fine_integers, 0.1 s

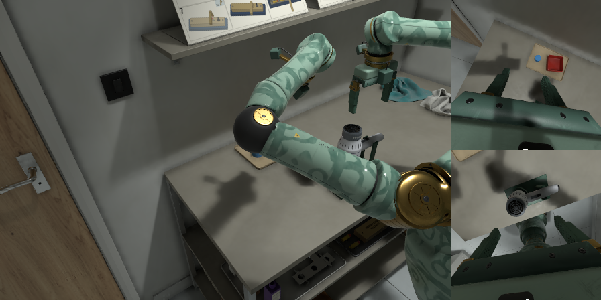R 465 89 325, 1 -2 -100, 21 -98 2, 110. L 534 346 343, 49 29 -82, 50 -87 -1, 64. Base. Camera -269 629 802, 80 -11 -59, -20 -98 -8
46509,8857,32545,31071,3328,67,11000,53388,34619,34290,-27547,-7365,-8623,6428,0,0,0

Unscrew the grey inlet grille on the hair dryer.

46485,8832,30537,31069,3339,56,11000,53358,34573,32253,-27546,-7367,-8600,6428,-9,9,2
